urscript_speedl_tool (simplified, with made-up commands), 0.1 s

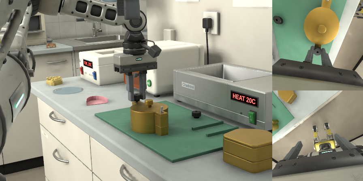R -14 22 625, 0 100 0, 13 0 -99, 110. L -10 277 1119, 0 100 0, -91 0 -42, 24. Base. Camera 1271, -1 23 97, 100 4 0

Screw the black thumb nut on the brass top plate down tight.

right: speedl(in_tool([0.000, 0.000, 0.000, 0.00, 0.00, 0.00]), a=5)
right: rq_move(0)
left: speedl(in_tool([0.001, 0.004, 0.002, 0.01, 0.00, 2.22]), a=5)
left: rq_move(224)
set_base([0.000, 0.000, 0.00])
